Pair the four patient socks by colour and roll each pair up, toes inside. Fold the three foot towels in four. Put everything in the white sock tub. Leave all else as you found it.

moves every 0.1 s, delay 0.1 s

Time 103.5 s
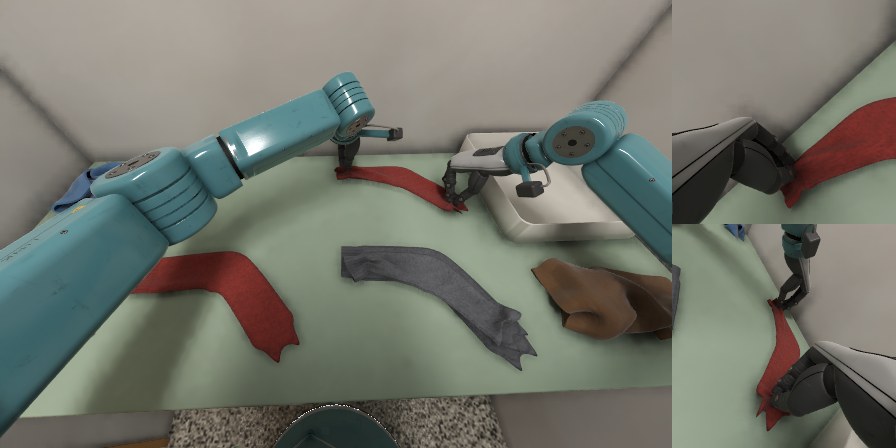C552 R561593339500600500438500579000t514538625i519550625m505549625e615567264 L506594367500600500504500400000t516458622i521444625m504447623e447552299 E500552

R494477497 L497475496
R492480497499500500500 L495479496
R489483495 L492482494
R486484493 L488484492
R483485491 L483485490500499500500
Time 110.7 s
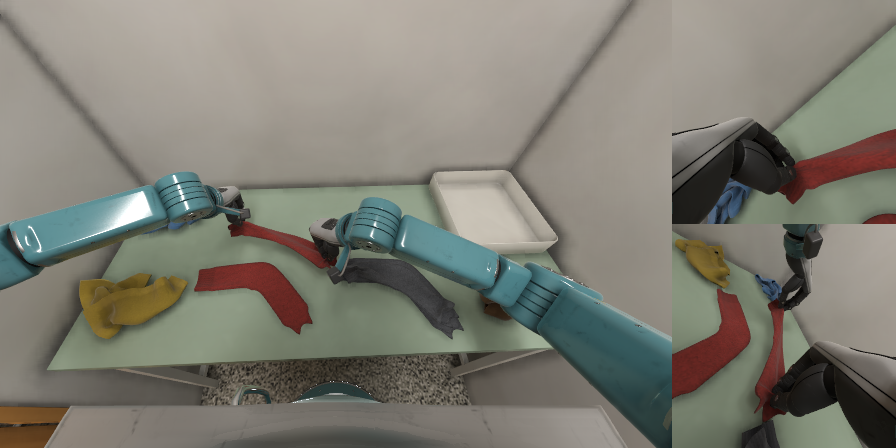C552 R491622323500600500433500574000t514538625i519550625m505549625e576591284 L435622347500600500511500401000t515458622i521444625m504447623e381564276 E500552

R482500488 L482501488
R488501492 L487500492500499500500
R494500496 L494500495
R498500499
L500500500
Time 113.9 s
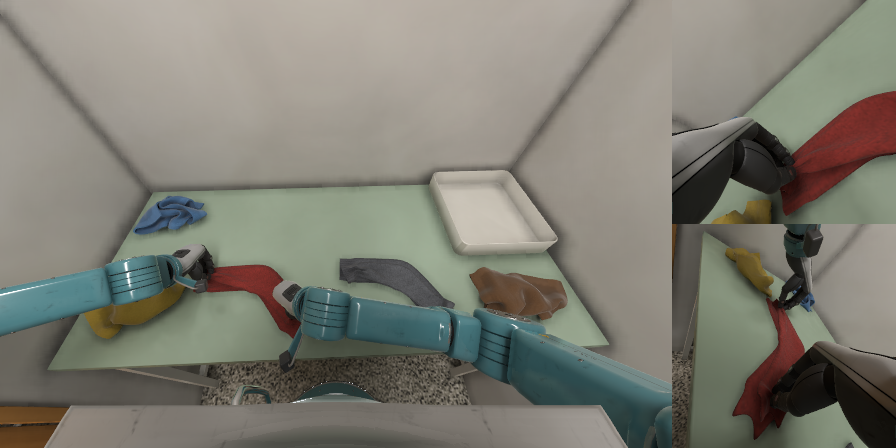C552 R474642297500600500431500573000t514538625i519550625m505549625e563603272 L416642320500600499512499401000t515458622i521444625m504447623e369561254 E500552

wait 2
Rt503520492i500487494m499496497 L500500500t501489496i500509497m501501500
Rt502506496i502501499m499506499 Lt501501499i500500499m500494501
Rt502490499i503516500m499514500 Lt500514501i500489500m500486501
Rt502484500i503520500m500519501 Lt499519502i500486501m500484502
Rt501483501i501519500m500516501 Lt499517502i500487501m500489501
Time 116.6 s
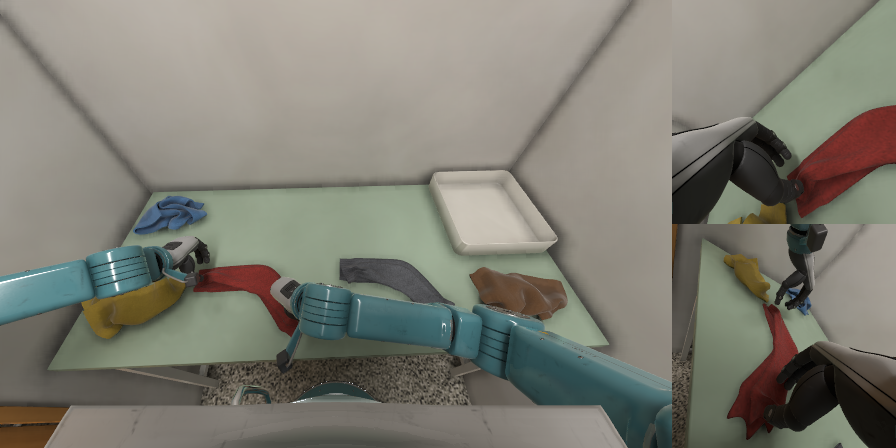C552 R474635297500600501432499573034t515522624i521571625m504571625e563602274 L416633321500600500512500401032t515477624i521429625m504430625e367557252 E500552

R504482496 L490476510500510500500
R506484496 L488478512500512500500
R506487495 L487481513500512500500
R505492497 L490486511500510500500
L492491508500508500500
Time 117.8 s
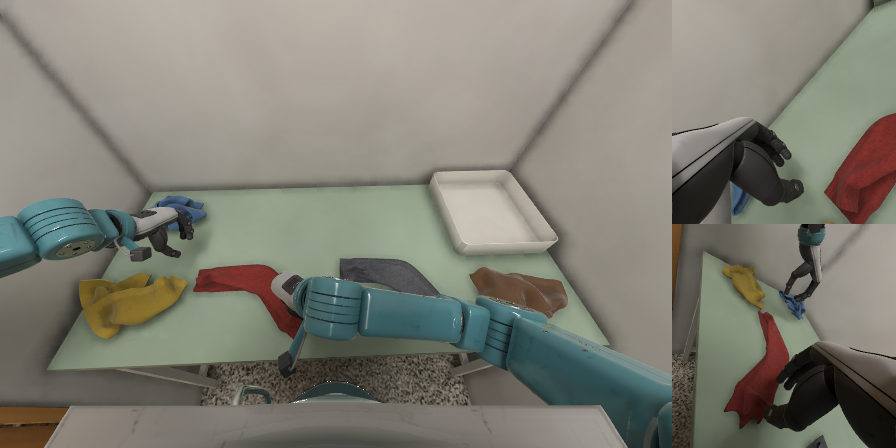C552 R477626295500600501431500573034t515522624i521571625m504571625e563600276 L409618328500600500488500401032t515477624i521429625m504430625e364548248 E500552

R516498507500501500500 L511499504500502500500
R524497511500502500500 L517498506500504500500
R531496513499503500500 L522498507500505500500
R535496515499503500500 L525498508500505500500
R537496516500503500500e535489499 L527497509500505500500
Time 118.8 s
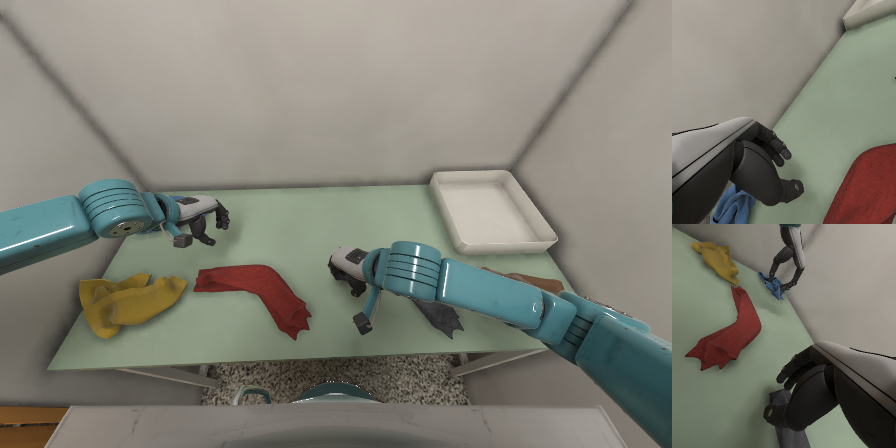C552 R506622307500600500438500578034t515522624i521571625m504571625e591593274 L429617335500600500473500404032t515477624i521429625m504430625e370555262 E500552

R537496517500503500500 L526497509500505500500
R538496516500503499500 L526498509500505500500
R537495516500503499500 L527498508500505500500
R537495516500503500500 L527497508500505500500
R537496517500504500500 L526497509500506500500
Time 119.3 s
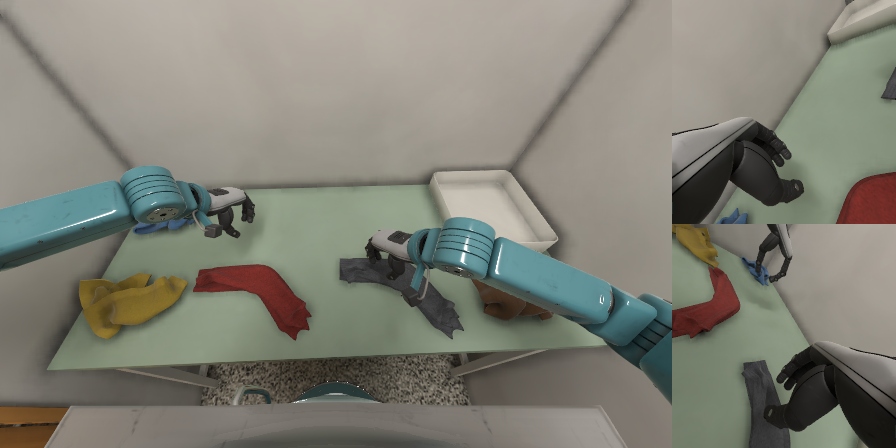C552 R525620316500600500443500582034t515522624i521571625m504571625e606584269 L444615340500600500465500406032t515477624i521429625m504430625e377559273 E500552

R538496517500504500500 L527497509500506500500
R537496516500503500500 L527498509500505500500
R537496516500503500500 L527498508500505500500
R537495516500503500500 L526498508500505500500
R537495517500503500500 L526497509500505500500e517500517
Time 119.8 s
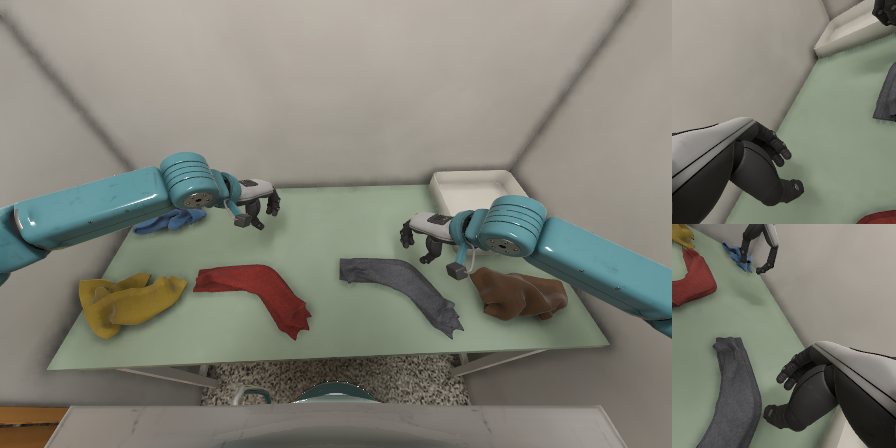C552 R545617324500600500448500585034t515522624i521571625m504571625e618574262 L458614344499600500456499410032t515477624i521429625m504430625e386561282 E500552

R536496516500503500500 L525497508500505499500e517499516
R533496515500503500500 L524497508500505499500e517500514
R527496512500503500500 L519498506500504500500e515501511
R520497509 L514499505e511500508
R512499505500501500500 L508500503501501500500
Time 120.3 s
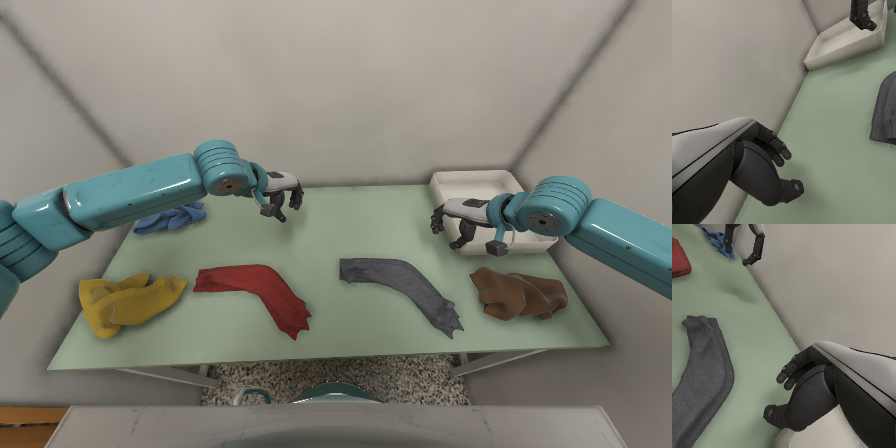C552 R563615332500600500452500588034t515522624i521571625m504571625e624566258 L470612348500600499448499415032t515477624i521429625m504430625e395562290 E500552

R505500502
L501500500
hold
hold
hold
hold
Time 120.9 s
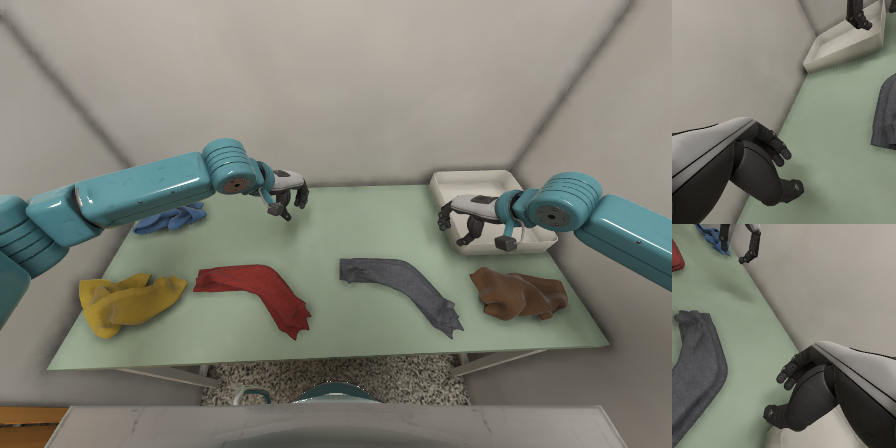C552 R566615334500600500453500588034t515522624i521571625m504571625e625565257 L472612349500600500447500415032t515477624i521429625m504430625e396562291 E500552

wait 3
B496502502
B486507509
B471513519
R498498497 B459517527
B452520531
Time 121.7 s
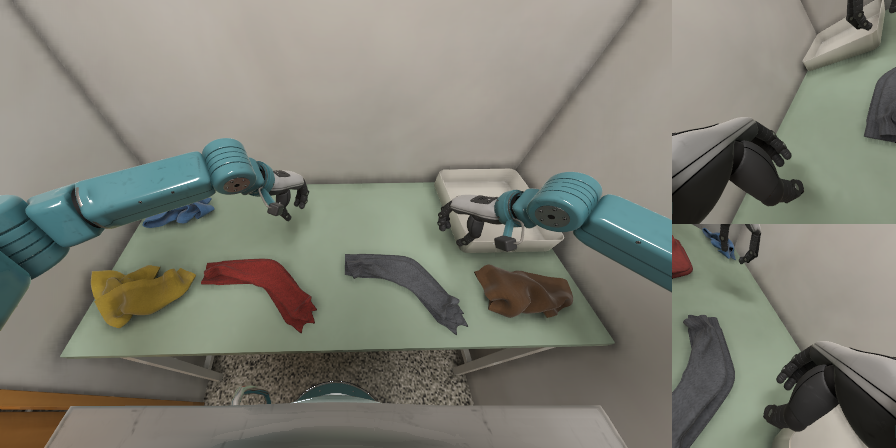C553 R565614331499600499452500588034t515522624i521571625m504571625e625564254 L472612345500600500448499415032t515477624i521429625m504430625e396561286 E500552

B452520531
B458518528
B468514521
B483508511
hold
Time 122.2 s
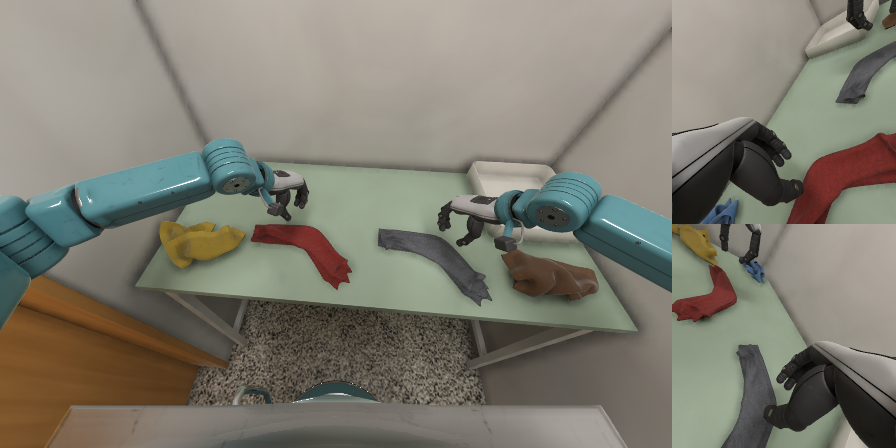C552 R563612332500600500452500588034t515522624i521571625m504571625e623563256 L470610346500600500448500415032t515477624i521429625m504430625e395560288 E500552

hold
hold
L499499499
hold
hold
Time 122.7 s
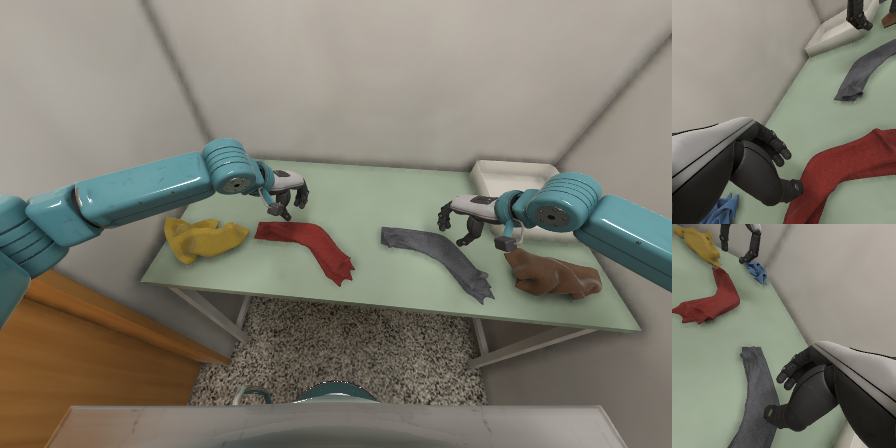C552 R568616335500600500452500588034t515522624i521571625m504571625e628566259 L475613350500600500448500415032t515477624i521429625m504430625e399563292 E500552

hold
R500499500 L500499500
Re501502501 Le499502501
R500499500e502504501 L500499500e498505502
Re503507502 Le497507503
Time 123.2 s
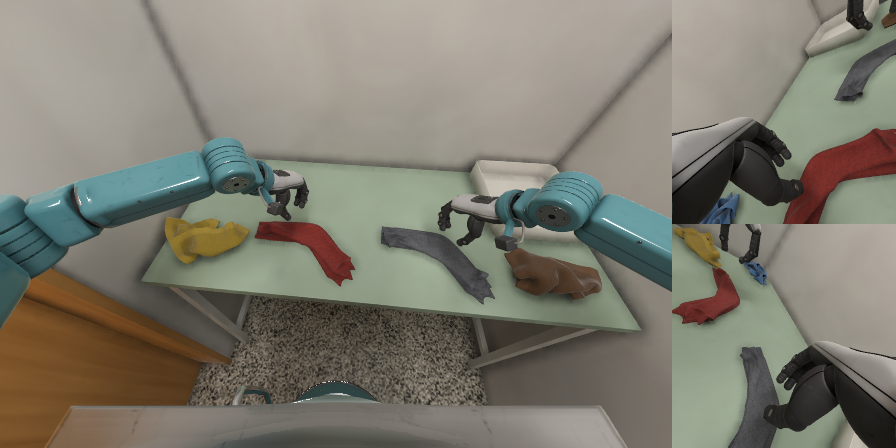C552 R569614332500600500453500588034t515522624i521571625m504571625e628564256 L475611347500600500447500415032t515477624i521429625m504430625e399561289 E500552

Re503509502 Le497508505
Re503511503 Le497511505
Re504511504 Le497512506
Re504511504 Le497512507
Re503512504 Le497512507
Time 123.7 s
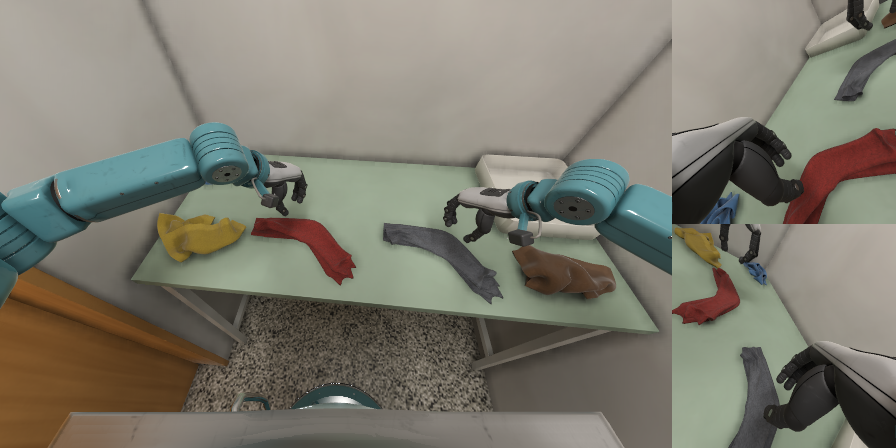C552 R567608330500600500453500588034t515522624i521571625m504571625e628563255 L474605346500600500447500415032t515477624i521429625m504430625e396560291 E500552

Re503512504 Le498511506
R500500500e502511504 L500500500e498511506
Re502509504 Le499509505
R500501500e501507503 L500501500e499507504
R500501500e501504502 Le499504503
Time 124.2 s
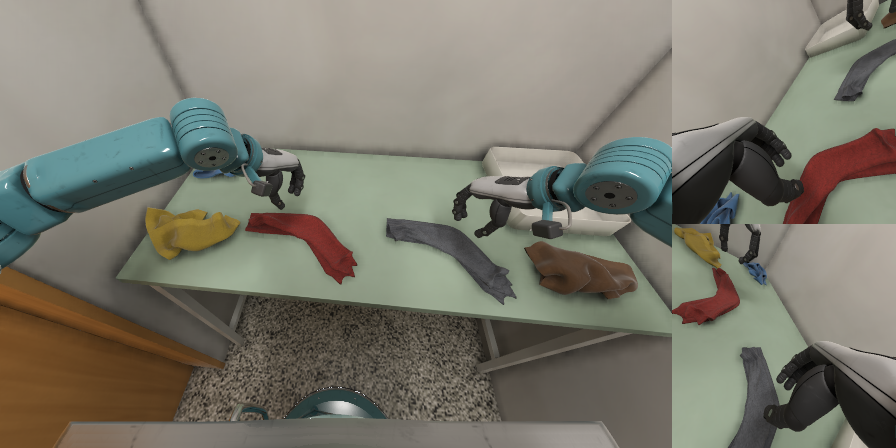C552 R569595325500600500453500588034t515522624i521571625m504571625e631556252 L476593341500600500447500415032t515477624i521429625m504430625e397553289 E500552

hold
hold
R500500500
hold
hold
hold
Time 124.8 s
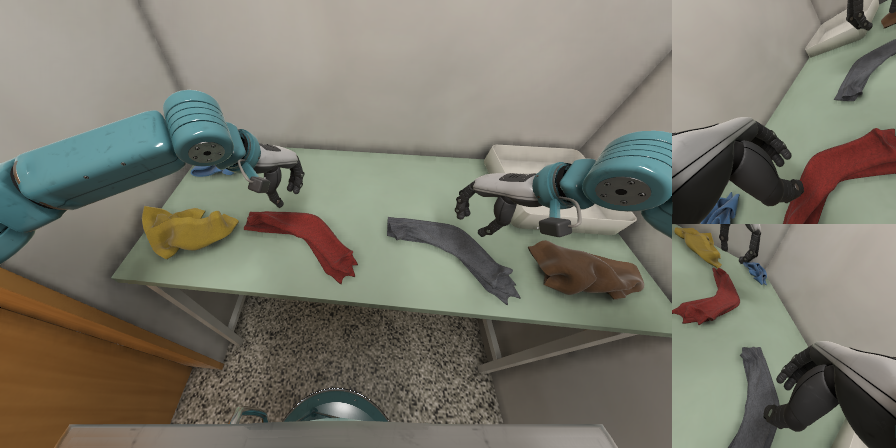C552 R568594325500600500453500588034t515522624i521571625m504571625e630556253 L474592341500600500447500415032t515477624i521429625m504430625e395553290 E500552

E490500
E466500
E438500
E421500
E426500
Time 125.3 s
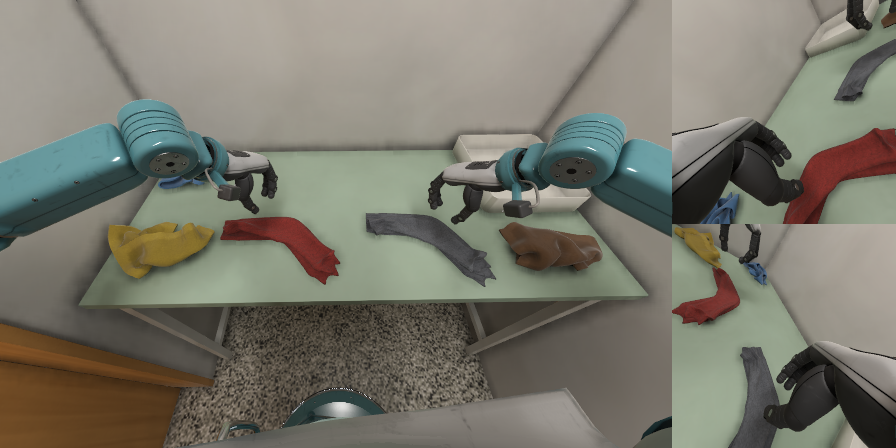C552 R558594331500600500443500582034t515522624i521571625m504571625e629556266 L463591335500600500458500409032t515477624i521429625m504430625e391553275 E491552

E450500
hold
hold
hold
hold
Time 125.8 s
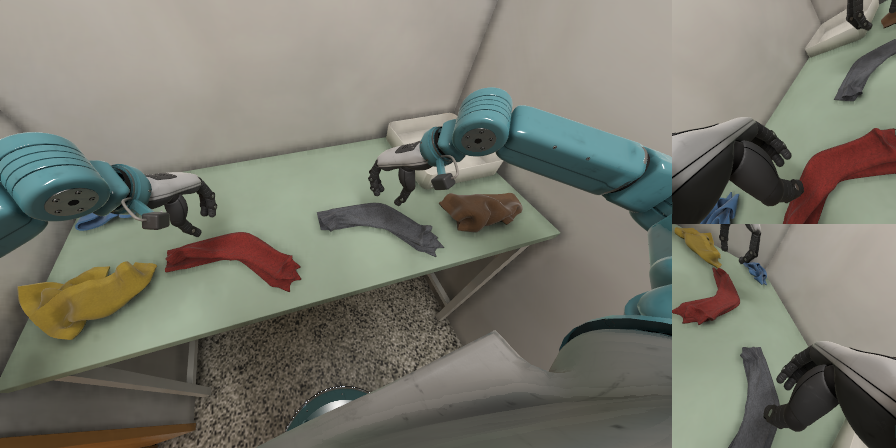C552 R526593343500600500424500565034t515522624i521571625m504571625e610555299 L433591322500600500482500402032t515477624i521429625m504430625e379552246 E478552

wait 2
R506501498t500499500i500502500m500502500
R513503496501501501500
R522506493502501502500i500502500
R528509490502502502500t500499500
R532512489502502502500
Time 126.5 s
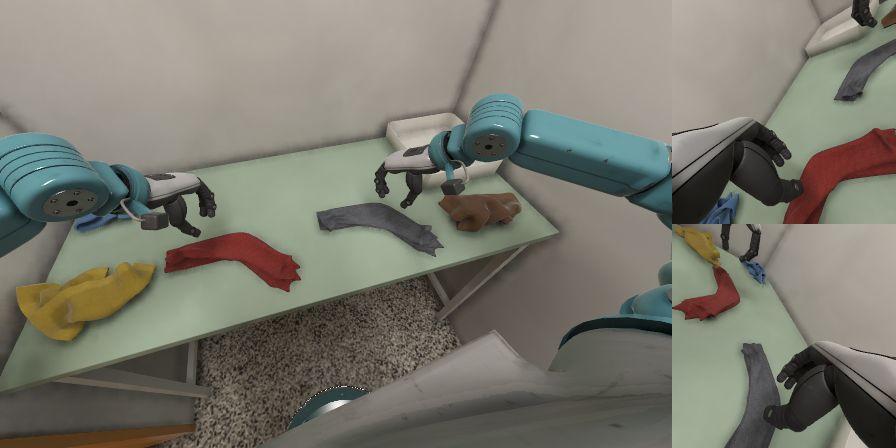C552 R530595341499600501424498565037t515521624i521573625m504573625e615550294 L433591322500600500483500402032t515477624i521429625m504430625e379552245 E478552

R532515489502502502500
R530517490502501502500
R526519491501501502500
R522521492501501502500
R518522493501501501500
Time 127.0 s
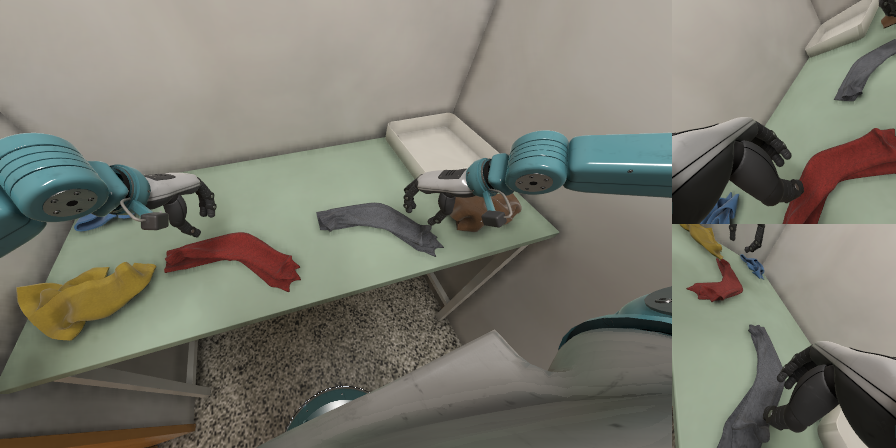C552 R546603336495600505426493567038t515520624i521573625m504573625e623530282 L433591322500600500483500401032t515477624i521429625m504430625e379552245 E478552

R514523494501501501500
R510524495
R506524496
R503524497
R501520498
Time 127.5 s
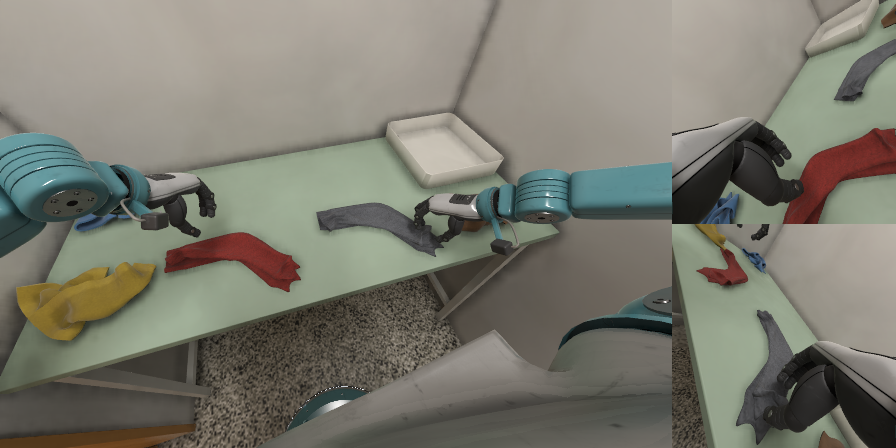C552 R552615333493600506427491568038t515520624i521573625m504573625e624530280 L433591322500600500483500401032t515477624i521429625m504430625e379552245 E478552

R501515499
hold
R500502499
hold
R500500500
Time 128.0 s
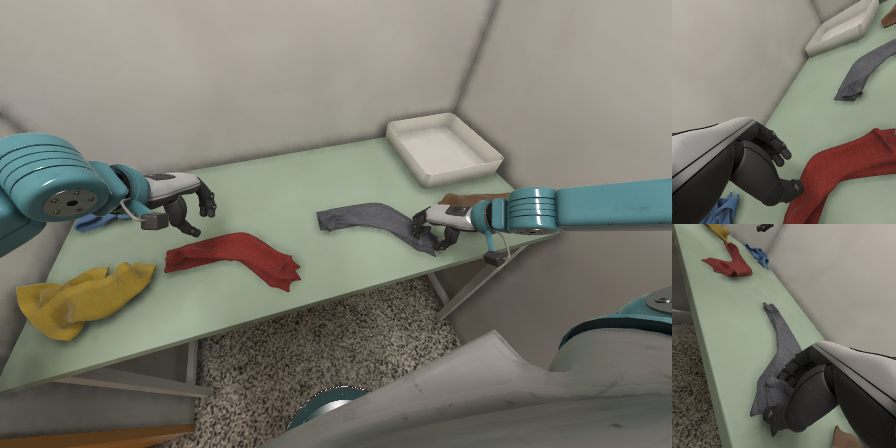C552 R553621332493600506427491568038t515520624i521573625m504573625e623534281 L433591322500600500483500401032t515477624i521429625m504430625e379552245 E478552

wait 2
R500501500
R500502500
R500503500
hold
R500502500
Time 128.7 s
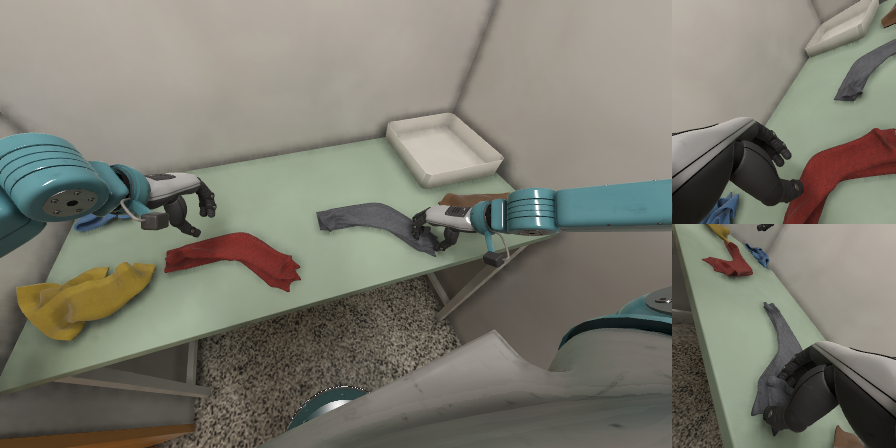C552 R553622332493600506427491568038t515520624i521573625m504573625e623534281 L433591322500600500483500401032t515477624i521429625m504430625e379552245 E478552

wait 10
Rt500503501i500497500m500497500
Rt500504500i500495500m500495500
Rt500505500i500495500m500495500
Rt501505500i500495500m500495500
Rt501504500i500495500m500495500
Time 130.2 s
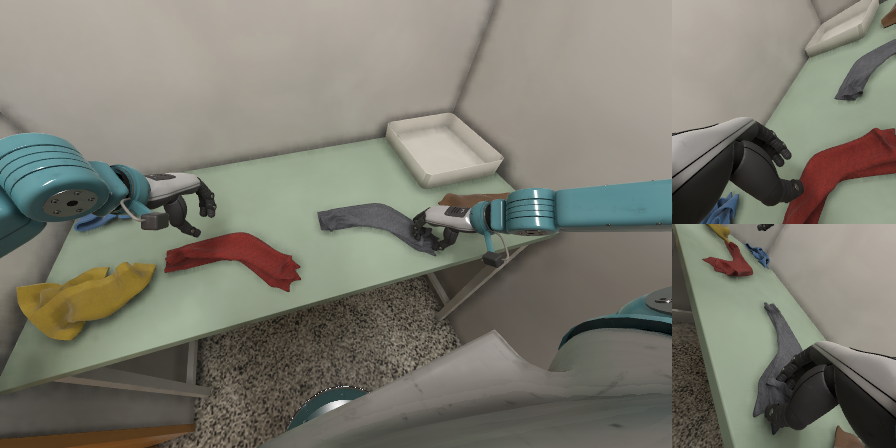C552 R553622332493600506427491568029t515524624i521569625m504569625e623534282 L433591322500600500483500401032t515477624i521429625m504430625e379552245 E478552

Rt500504500i500495500m500495500
Rt500505500i500495500m500495500
Ri500495500m500495500
Rt500505500i500494500m500495500
Rt500505500i500494500m500495500
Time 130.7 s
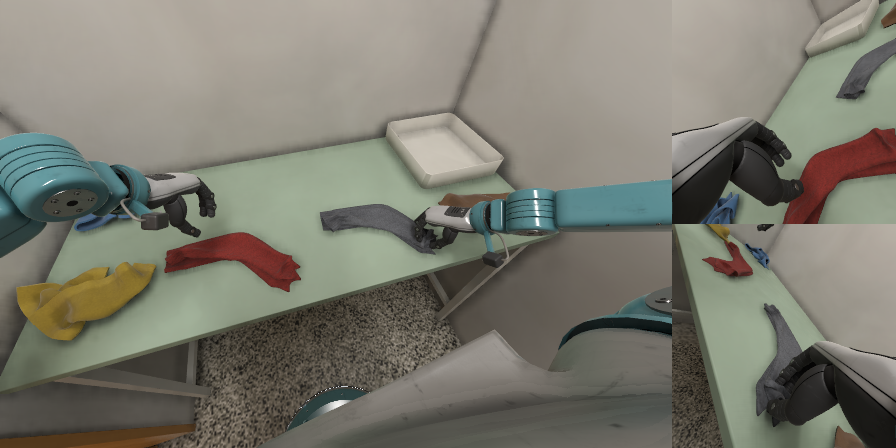C552 R553622332493600506427491568016t515530624i521561626m504561625e623534282 L433591322500600500483500401032t515477624i521429625m504430625e379552245 E478552

R501503500t500505500i500494500m500494500
Rt500505500i500493500m500494500
R501502500t500506500i500493500m500494500
Rt500507500i500492499m500494500
Rt500508499i500492498m500494499
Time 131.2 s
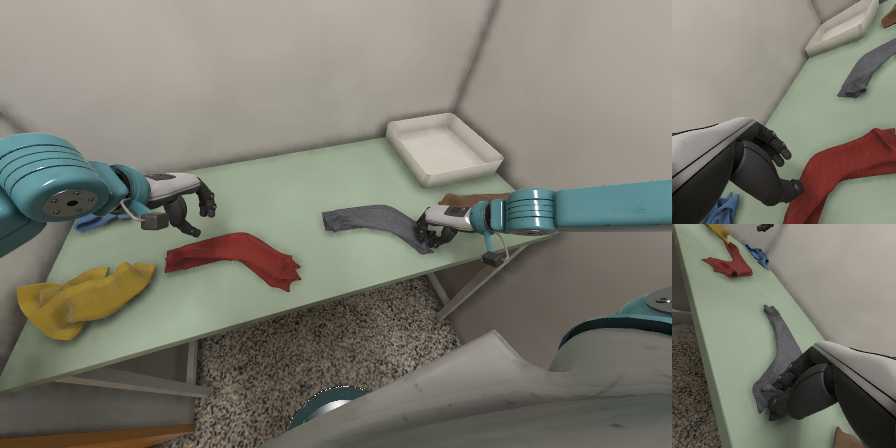C552 R553622333493600507427490568004t515534625i521554627m504554626e623535282 L433591322500600500483500401032t515477624i521429625m504430625e379552245 E478552

Rt500504499m500493499
Rt500512496i499493497m501497498
Rt501520494i498488496m501495497
Rt502527490i498484493m501493496
Ri498483493
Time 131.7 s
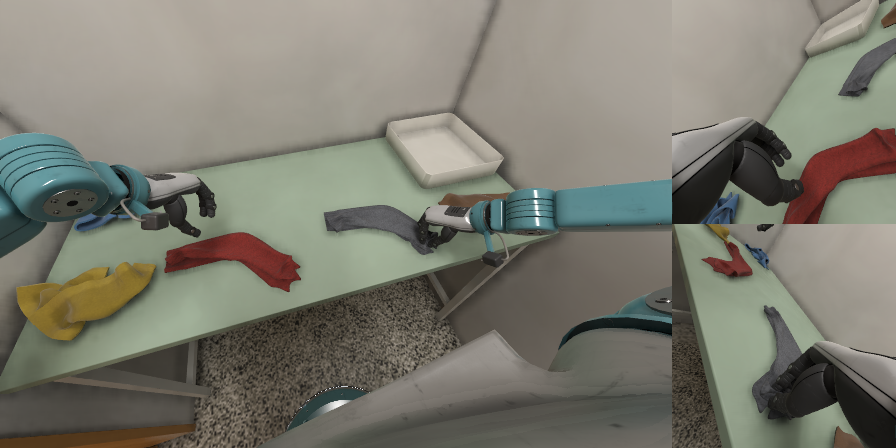C552 R553622333493600507427491568001t515536626i521552626m504551625e623534282 L433591322500600500483500401032t515477624i521429625m504430625e379552245 E478552

hold
R501502500
hold
hold
hold
hold
hold
R501503500
hold
hold
R501502500
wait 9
R501500501499500498500
R501499501497500496500
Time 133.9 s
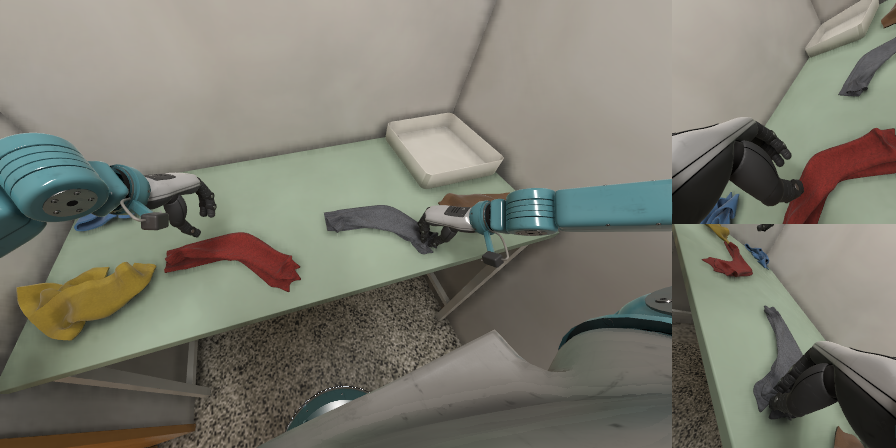C552 R553622333493600506427491568000t514536626i518552626m504550626e623534282 L433591322500600500483500401032t515477624i521429625m504430625e379552245 E478552

R500497502494500494500
R499494502492500492500
R498492502491500491500
R498492502491500490500
R498492502491500490500
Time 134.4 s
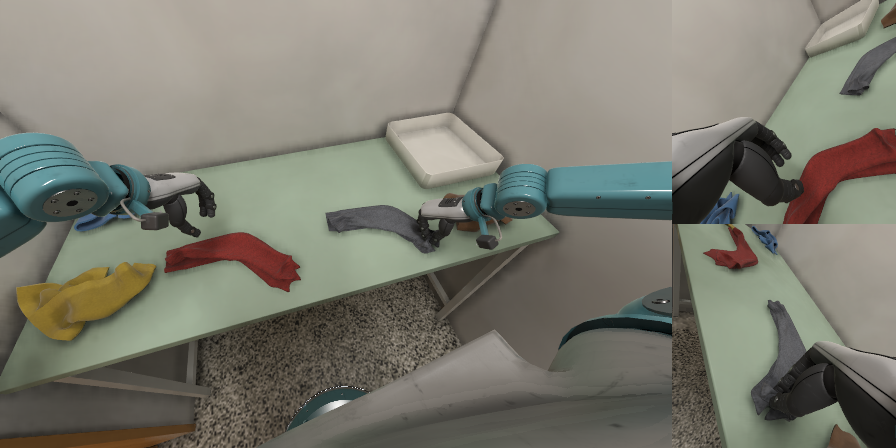C552 R553619333507600494427509568000t514536626i518552626m504550626e622537284 L433591322500600500483500401032t515477624i521429625m504430625e379552245 E478552

R498493502491500490500
R498493502490500490500
R497494503490500489500
R496495503490500489500
R496495504491500489500
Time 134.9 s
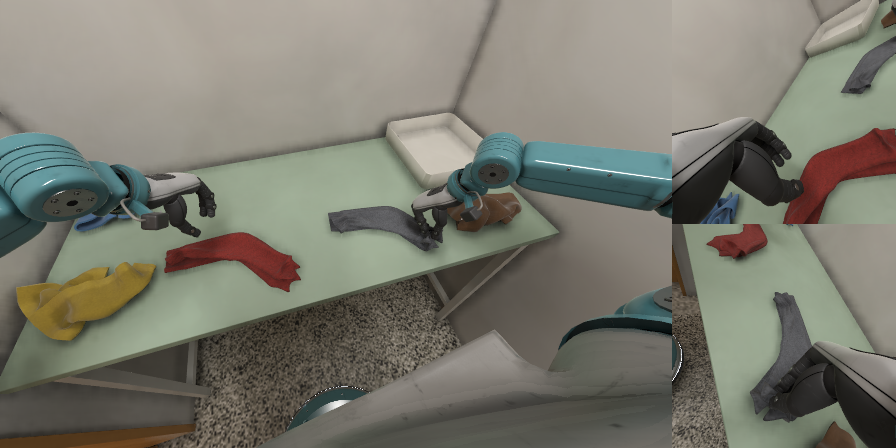C552 R552615333525594477431534564000t514535626i518551626m504550625e618548290 L433591322500600500483500401032t515477624i521429625m504430625e379552245 E478552

R496495504491500490500
R495496505490500490500
R494497505491500490500
R495498504492500491500
R496498503494500493500
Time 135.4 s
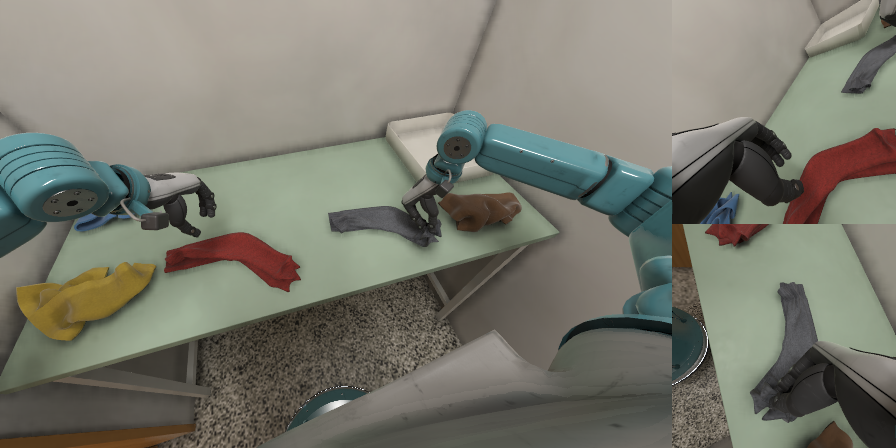C552 R550613335540583462439555556000t514535626i518551626m504550625e608559301 L433591322500600500483500401032t515477624i521429625m504430625e379552245 E478552

R497499502496500495500
R498499501498500497500t503526490
R500500500
hold
hold
hold
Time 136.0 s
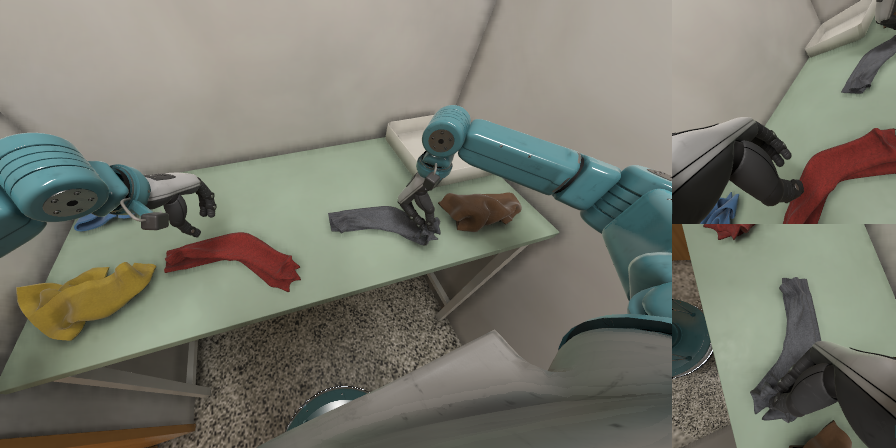C552 R550612336545578458443562553000t514535626i518551626m504550625e602562305 L433591322500600500483500401032t515477624i521429625m504430625e379552245 E478552

R500500501
hold
R501500501
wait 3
R498500501499500498500
R496500503497500496500
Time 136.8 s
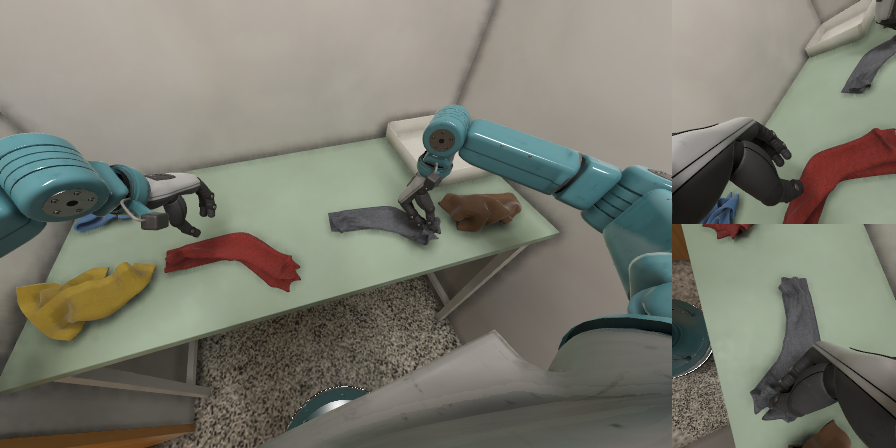C552 R550612336545578458443562553000t514535626i518551626m504550625e602562305 L433591322500600500483500401032t515477624i521429625m504430625e379552245 E478552

R493500505494500494500
R491501506492499492500
R490501508492499491500e471502519
R489501509492500491500e471497519
R489502509492500491500e472495518
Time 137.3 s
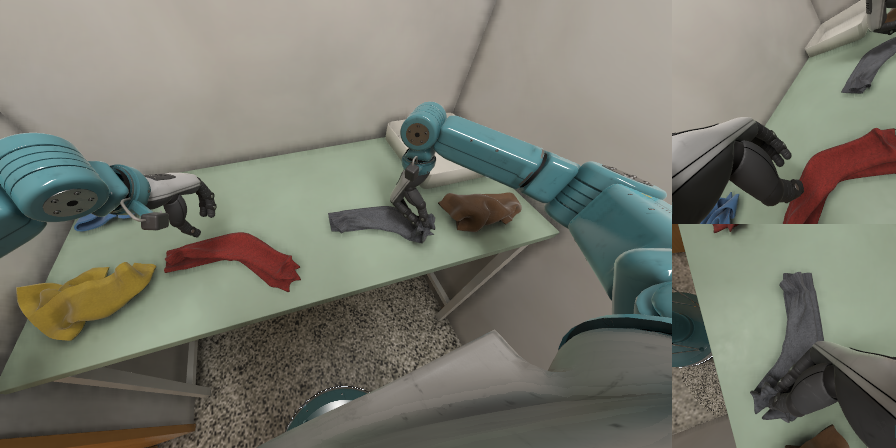C552 R546612338554568450450574546000t514535626i518551626m504550625e592565312 L433591322500600500483500401032t515477624i521429625m504430625e379552245 E478552

R490505508493500492500e472495516
R491508508494500493500e474496513
R492509508495500494500e477498509
R494508506497500496500e482499507
R496506504498500498500e489498504
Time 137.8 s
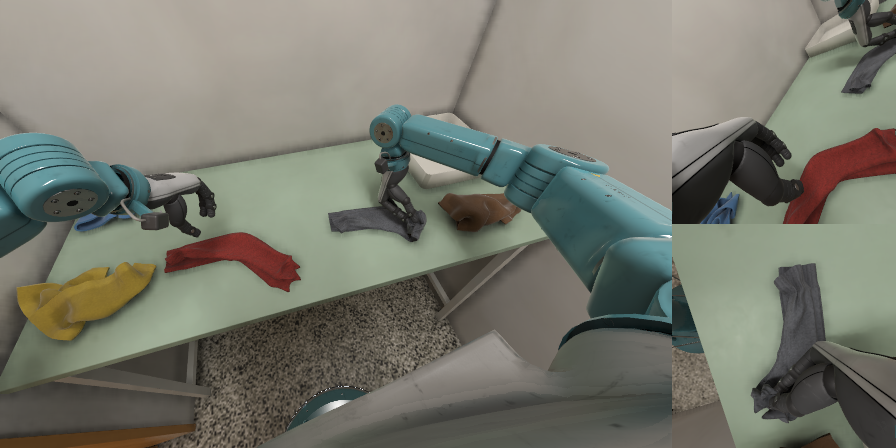C552 R542614343562553442461585536000t514535626i518551626m504550625e578563319 L433591322500600500483500401032t515477624i521429625m504430625e379553245 E478552

R498503502499500499500
hold
hold
hold
hold
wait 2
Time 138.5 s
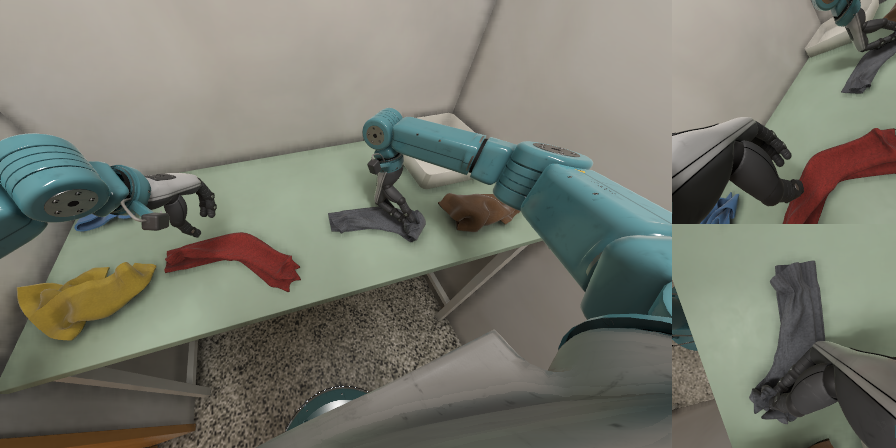C552 R542614340564550442463587534000t514535626i518551626m504549625e576561317 L434590317500600500484500401032t515477624i521429625m504430625e381551240 E478552

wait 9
R499501501
R497503502499500499500e495497503
R496504503e492497504
R495505505499500498500e489497504
R496504504e489498504
R497503503499499499500
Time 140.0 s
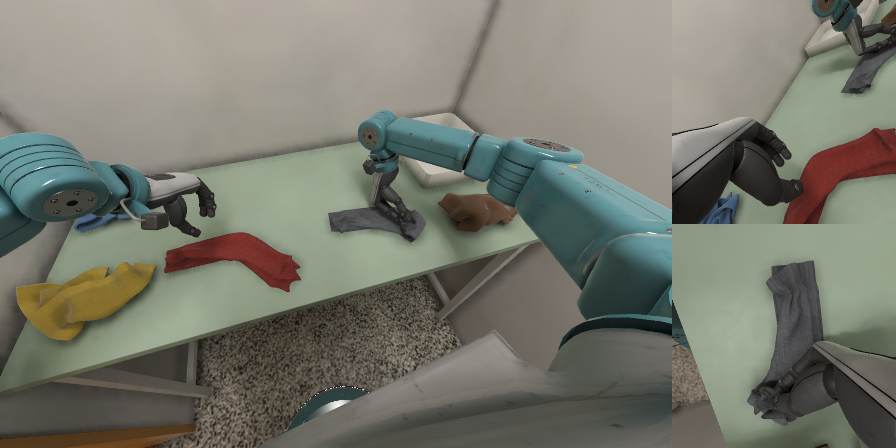C552 R539617345564548440465588533000t514535626i518551626m504549625e571561322 L433591322500600500483500401032t515477624i521429625m504430625e379552245 E478552

hold
R499501500
hold
hold
hold
hold
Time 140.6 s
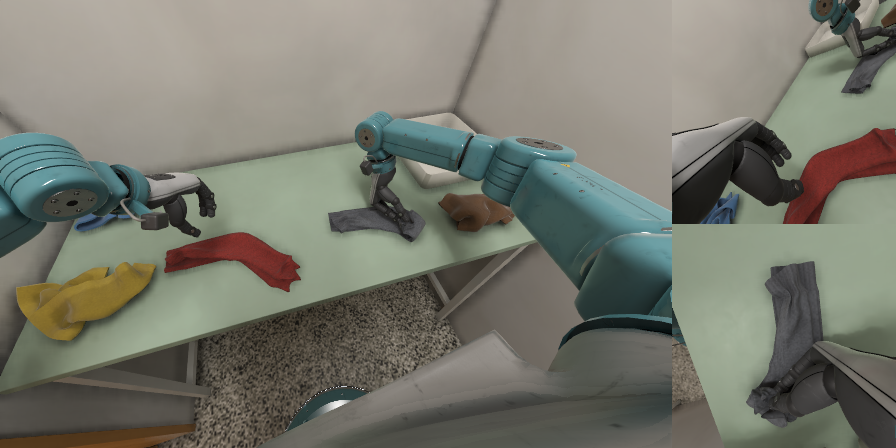C552 R538618346565547441465588532000t514535626i518551626m504549625e569561322 L433591322500600500483500401032t515477624i521429625m504430625e379552245 E478552

Rt503524491i502485494m500496497
Rt502513495i502495497m500503499
Rt501500498i501507499m500510500
Rt500495499i498513500m500512501
Rt500494500i499511500m500510501
Rt500495500m500509501
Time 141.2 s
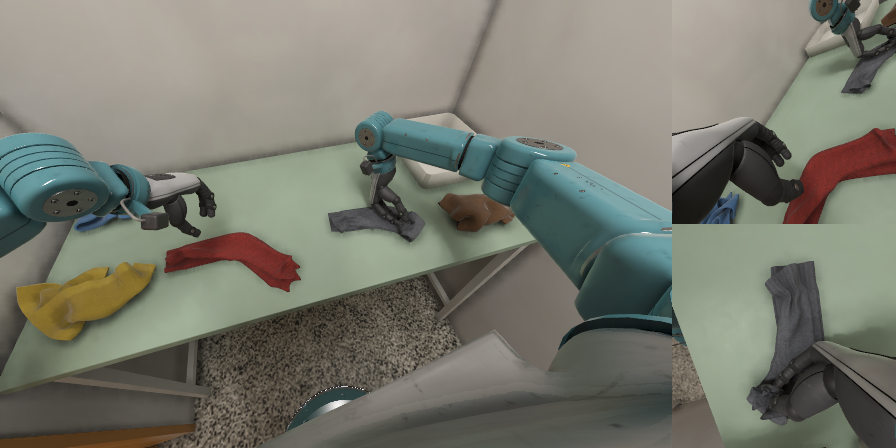C552 R538618346565547441465588532010t515534624i521560625m504558625e569561322 L433591322500600500483500401032t515477624i521429625m504430625e379552245 E478552

Rt500498500i500501500
Rm500507501
Rm500507501
Rt500501500i500499500m500507501
Rm500508502
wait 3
R497500503500500501500t500494500i500506500m500514501
R494497507502501503500t500488500i500511500m500521501
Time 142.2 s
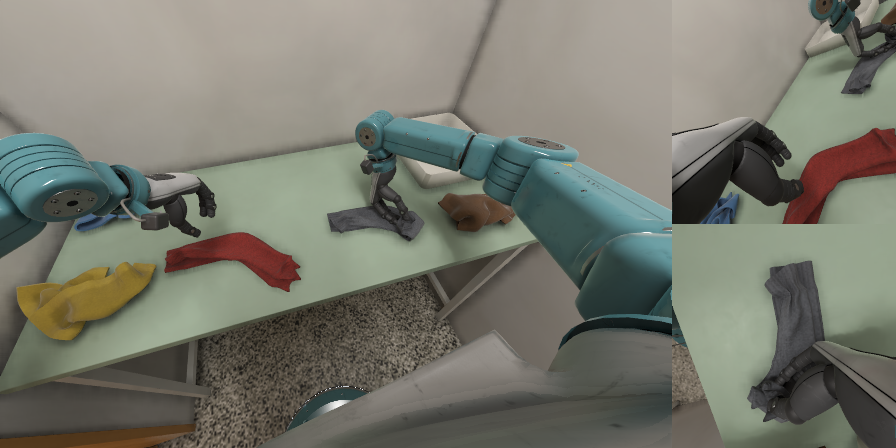C552 R538617346565548441465588533015t515531624i521562626m504562625e570561322 L433591322500600500483500401032t515477624i521429625m504430625e379553246 E478552

R491494509504501506500t500484500i500516500m500528499
R491492509506500507500m500526499
R495490505507500509500m500521499
R500489501508500510500m500514499
R502488498509500510500m500506500
